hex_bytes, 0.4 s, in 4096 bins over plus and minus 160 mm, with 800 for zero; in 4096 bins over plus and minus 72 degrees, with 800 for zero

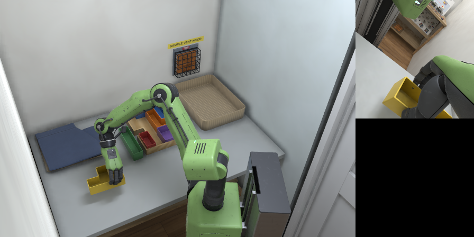R -231 1199 1012, -11 99 -7, 43 -2 -90, 43, tips 17 14 124, 20 72 125, 3 72 125, -13 72 121. Base. Camera 1305, 2 65 76, 100 -2 0

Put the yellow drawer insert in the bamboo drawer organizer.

7FA34D6C97EC80BA38B548008008008008008008047F37F5800800800800800800
